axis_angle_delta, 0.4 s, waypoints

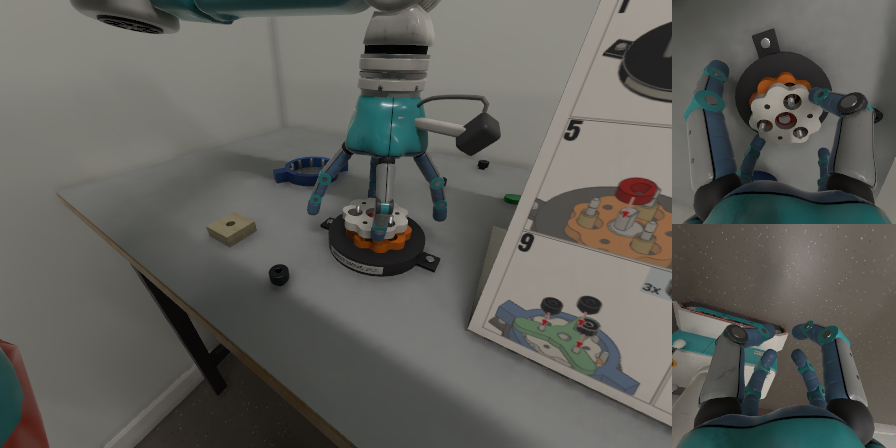R -155 -411 450, -2 0 -100, -89 45 1, 30, tips 0 -22 123, 21 0 123, 0 22 123, -21 0 123. L 386 153 867, -1 1 -100, -86 -50 1, 69, tips 0 41 123, 75 0 121, 0 -41 123, -75 0 122. Base. Head 34 34. Camera 150 50 1021, 68 47 -57, 56 -83 0

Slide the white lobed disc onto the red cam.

right position: 0.0 0.0 0.0; thumb: 0.0 0.0 0.0; index: 0.0 0.0 0.0; middle: 0.0 0.0 0.1; ring: 0.0 0.0 0.0
left position: 0.1 0.0 -0.7; gripper: 5.5; thumb: 0.0 -1.8 -0.4; index: 0.0 0.0 0.0; middle: 0.0 2.7 -0.7; ring: 0.0 0.0 0.0
base: 0.0 0.0 0.0
head: -0.1 0.0
